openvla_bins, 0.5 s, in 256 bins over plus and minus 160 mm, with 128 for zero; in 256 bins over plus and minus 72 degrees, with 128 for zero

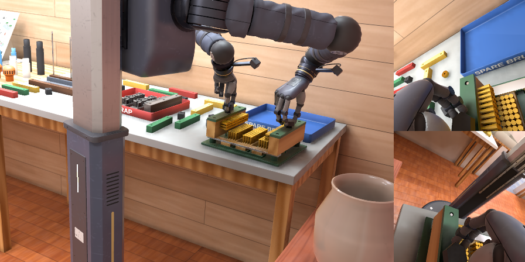R 288 -33 1512, -5 94 33, -82 15 -56, 30, tips 15 25 124, 23 69 125, 7 70 125, -10 40 65, -21 39 60. L 105 -84 1629, -6 95 32, -23 30 -93, 30, tips 15 -25 124, 24 -70 125, 6 -69 125, -10 -40 66, -21 -39 59. Base. Camera 561, 6 -94 -32

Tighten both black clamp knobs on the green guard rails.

128 129 128 123 213 158 30 132 152 111 126 113 121 127 114 120 128 128 126 129 129 126 129 128 129 122 215 157 24 132 98 110 126 146 121 127 145 121 128 128 125 129 129 125 128 128 128
